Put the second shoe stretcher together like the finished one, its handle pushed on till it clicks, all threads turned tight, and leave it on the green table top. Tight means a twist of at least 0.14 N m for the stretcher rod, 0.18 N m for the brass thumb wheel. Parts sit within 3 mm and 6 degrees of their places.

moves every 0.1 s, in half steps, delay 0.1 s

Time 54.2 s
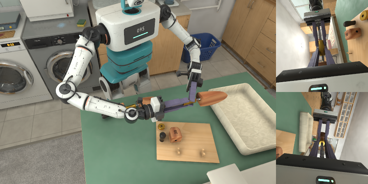C548 R559663387596500528501400500024e424648389 L563663385472500404500600500023e598674523

R498500499500500497527
hold
hold
hold
hold
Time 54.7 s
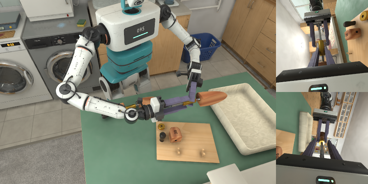C548 R559663387596500528500400500051e424648389 L563663385472500404500600500023e598674523

R491500498490500497500 L500500503504500501500
R480500496475500493500 L502504510510498503500
R459500490452500486500 L505510519521496509500
R439498484427500479500 L508516528531492515500
R426498481412500475500 L511518534539492519500
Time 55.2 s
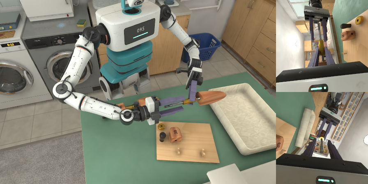C548 R552663385596499528491404528051e420649390 L564665388474511404494599513023e596677524

R421500480405500474500 L511520537540492520500
R425502478404500476500 L511520537539494522500
R432504478407500478511 L511522537541494523500
R450510482409500488500 L511522537541494523500
R469516485413500499500 L510522539541496523500
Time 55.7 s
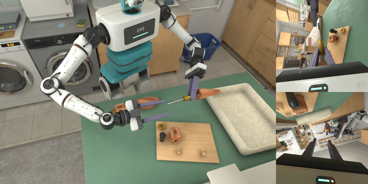C548 R534664379596502528476458587051e404649397 L567671398475540412474585545023e598674525

R490524487419498511500 L512520539539496524500
R509530489424498523500 L512520539541496526500
R520534491428496532500 L512520539538496526500
R528536492433494538500 L512520539537498525500
R530538491435490542500 L511520540537498528500
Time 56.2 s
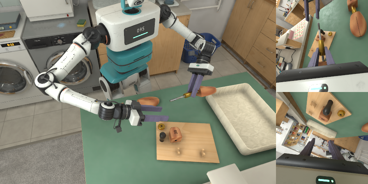C548 R532671376592533518472528592062e402641396 L570678408465563431454553571023e603667522

R527538489435484545500 L511518540538498529500
R526538487438478548500 L510518539537500528500
R524536486441476550500 L509516536533500527500
R523534485444472553500 L509512530526498521500
R523532488449468554500 L506508521517500514500
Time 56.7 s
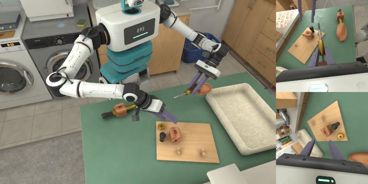C548 R540681374567574499439556557062e421632386 L573683419447571455445511583023e605664519

R522532489456464557500 L502504510509500508500
R522530489461462561500
R520526491468462559500
R518524494473462555500
R514518496482470545500
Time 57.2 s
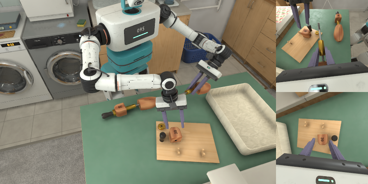C548 R547690370519596478402520504062e456624384 L574685422442571461444499583023e605663518

R510512498489482530500
R504506498495490516500 L499496502
hold
hold
R500516500
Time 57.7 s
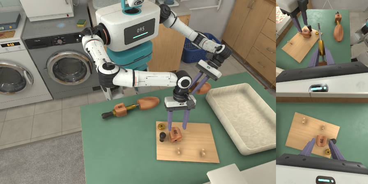C548 R549693369502596472400499490062e472621389 L574685422442571461444500583023e605663519

R500536497
R501556493501498498500
R502564491
R501558493
R501544496
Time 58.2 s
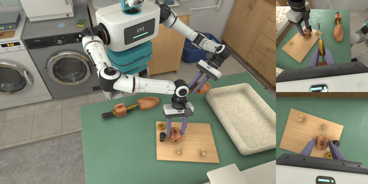C548 R549706368503596473401500490062e472627389 L574685422442571461444500583023e605663519

R500528497
R500516497498500499460
R501506498498500499460
R499500502500500500460
hold
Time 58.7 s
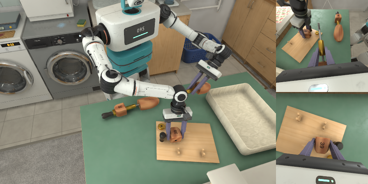C548 R549711367503596473401501490062e473631389 L574685422442571461444500583023e605663519

hold
R500500500500500500490
R500500500500500500490
R500500500500500500490
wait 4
R500492500
R500484500
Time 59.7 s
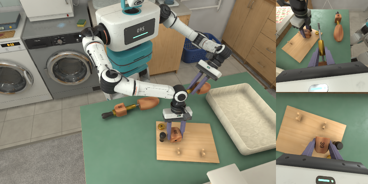C548 R549711367503596473401500490053e473631389 L574685422442571461444500583023e605663519

R500468500500498500500
R499456502500494500500
R495450509502482504500
R492450519505464509500
R486450530507440516500
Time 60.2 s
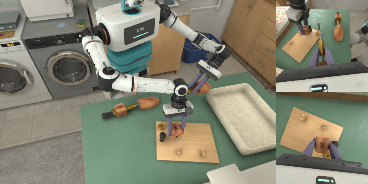C548 R548701368504596474402498479053e471626388 L574685422442571461444500583023e605663519

R480452540509420518500e478466492
R478454546512408517500e475466493
R476454548512402517500
R476454548511400514500
R476454548511398512500
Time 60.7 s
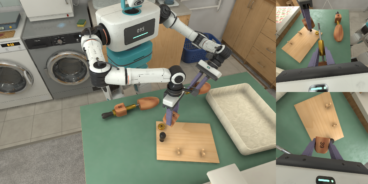C548 R543687380505599487451491413053e465618386 L574685422442571461444500583023e605663519

R477454551512398507500
R478454549512400504500
R481460546509408502500
R490468544507422501500
R507482536504450501500
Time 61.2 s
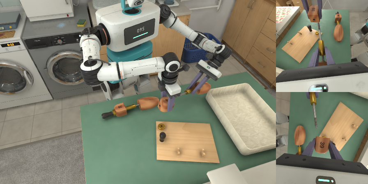C548 R537676393506600501540499408053e459615385 L574685422442571461444500583023e605663518

R518494528503474500500
R522502521
R517504514
R509502508500500500500
hold
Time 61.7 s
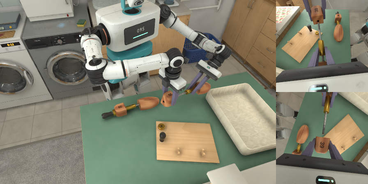C548 R541675400505600504556500417053e463615386 L574685422442571461444500583023e605663518

hold
hold
R503500503
R506502505
R509504505
R511504506
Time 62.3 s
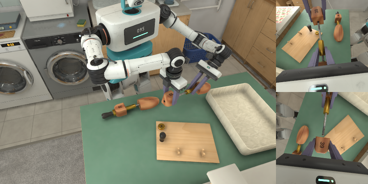C548 R542675400505600504556501417053e464615386 L574685422442571461444500583023e605663518

R511502509
R509502508
R508502506
R506500505
hold
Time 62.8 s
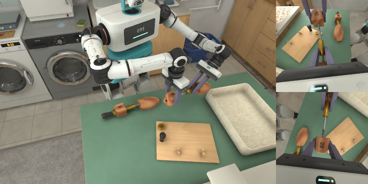C548 R545676402505600504556501417053e467615387 L574685422442571461444500583023e605663518

hold
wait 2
R506502505502502501500
R516504513503502503500
R528506520503500503500
R535508526503500503500
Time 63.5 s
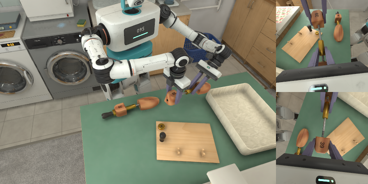C548 R547676404504600505556502417053e470615388 L574685422442571461444500583023e605663518

R538510529505502504500
R538510529506502502500
R537510528506502502500
R535508526504502501500
R529506521502500501500
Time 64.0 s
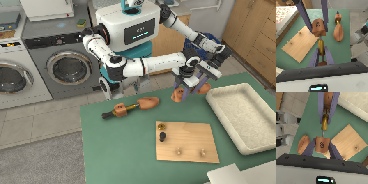C548 R557679411501599510554508416053e482617394 L574685422442571461444500583023e605663518

R520504514502500501500
R512502507
R506502505
R503500503
hold
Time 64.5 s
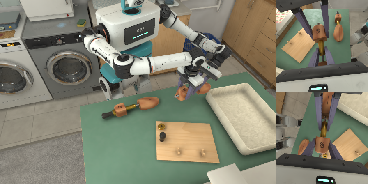C548 R562680415500599512554510416053e488618397 L574685422442571461444500583023e605663518

hold
R500500500500500500519
hold
hold
hold
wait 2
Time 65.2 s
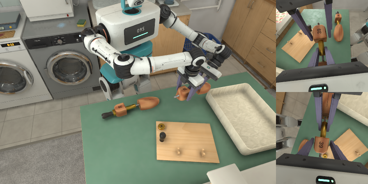C548 R562681415500599512554510416072e488618398 L574685422442571461444500583023e605663518

R497498500
R489494494
R480490486
R462482474
R445474463
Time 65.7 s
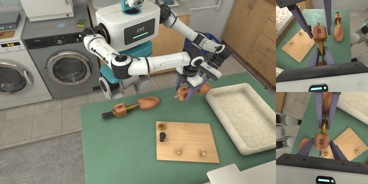C548 R560679413500599512554510416072e486618396 L574685422442571461444500583023e605663518

R437468457
R436470455500500500479
R440484454500498500500
R445504453497496500500
R457542455493492502500
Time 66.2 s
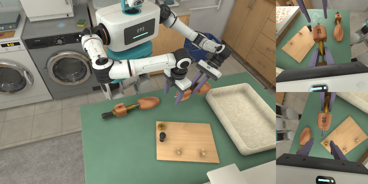C548 R543673400501599511555509417062e469615388 L574685422442571461444500583023e605663518

R468576453492486501500e470524489
R475592451490484500500
R477592453487486500500
R481572466490490500500
R489546478493494499500
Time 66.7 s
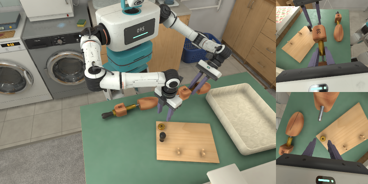C548 R534694387500600502565502424051e460622385 L574685422442571461444500583023e605663519

R496522489497496500500
hold
hold
hold
hold
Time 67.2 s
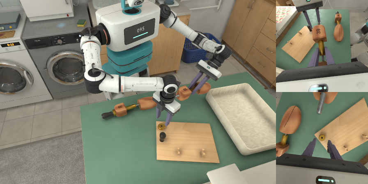C548 R534699385500600500567501425051e459625384 L574685422442571461444500583023e605663519

R500512500
R500528500
R499548502498502499500
R499558502
R500552500
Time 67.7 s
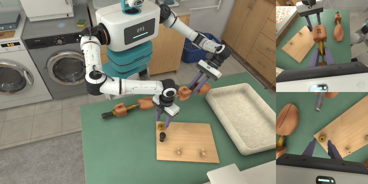C548 R533706385500600500566500425051e459628384 L574685422442571461444500583023e605663519

R500540500
R500524503
R500512500500500500460
R500506500500500500460
R500502500500500500460
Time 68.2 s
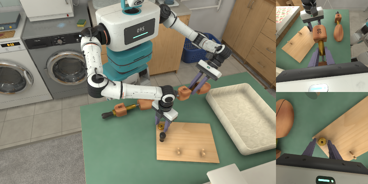C548 R533714385500600500566500425051e460633385 L574685422442571461444500583023e605663519

hold
R500498500500500500463
hold
hold
hold
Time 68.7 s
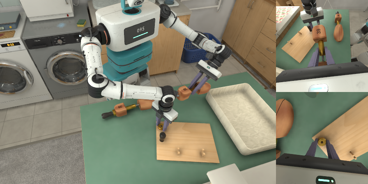C548 R534715385500600500566500425037e460633385 L574685422442571461444500583023e605663519

hold
hold
R499498502
hold
hold
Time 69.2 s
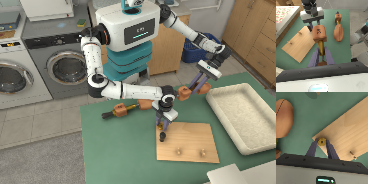C548 R533715385500600500566500425037e460633385 L574685422442571461444500583023e605663519

R500498500
hold
hold
R500492500
R500482500
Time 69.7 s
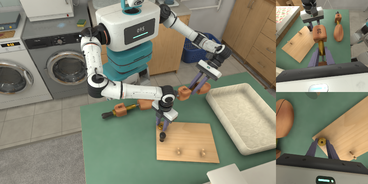C548 R533714385500600500566500425037e460633385 L574685422442571461444500583023e605663519

R499468502
R499454502503496497500
R502444504506486489500
R504440508510476482500
R507434513514460470500
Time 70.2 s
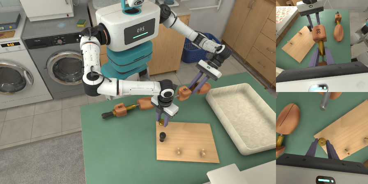C548 R534705386504600502569499428037e456629384 L574685422442571461444500583023e605663519

R509430518517446457500
R508430519515440447500
R509430520511440442500
R509436520505440437500
R509446520500444433500
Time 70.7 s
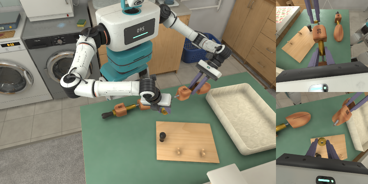C548 R536684391542586528590465472037e436631383 L574685422442571461444500583023e605663519

R508458519496448429500
R506468518490452427500
R506476515487460425500
R504482514484466425500
R504488514484476441500
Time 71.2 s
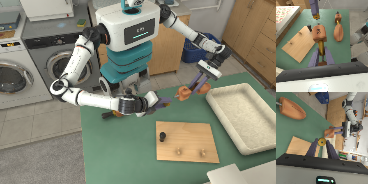C548 R538674396573548549549414511037e420644389 L574685422442571461444500583023e605663519

R506494512487486459500
R507494511491490467500e502542517
R510496513493492471500e514570530
R516500518494494479500e528580536
R523504519496498486500e530564530
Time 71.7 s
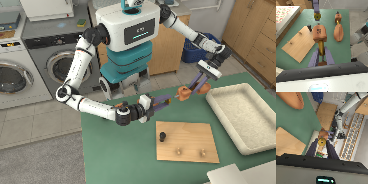C548 R540672399580524555512404524037e419660395 L574685422442571461444500583023e605663519

R523504516e525538517
R516504513e516520508
hold
hold
R500498500
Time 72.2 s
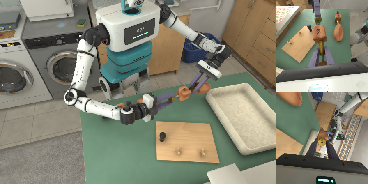C548 R545673402581521555508404525037e424670400 L574685422442571461444500583023e605663518

hold
hold
R502500501
R505502504501500498500
R506504505
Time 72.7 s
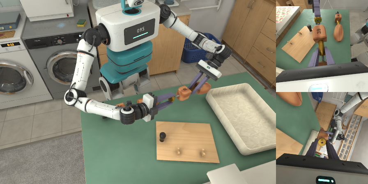C548 R545673402581521555508404525037e425670400 L574685422442571461444500583023e605663518

R506504505
R506502505
R508502506
R509502508
R511500506
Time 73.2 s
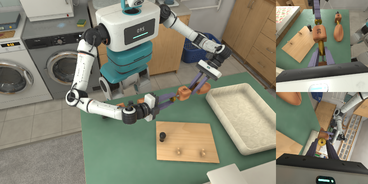C548 R547675404581521555508403525037e426671400 L574685422442571461444500583023e605663518

R509500505
R505500504
hold
hold
R500500500
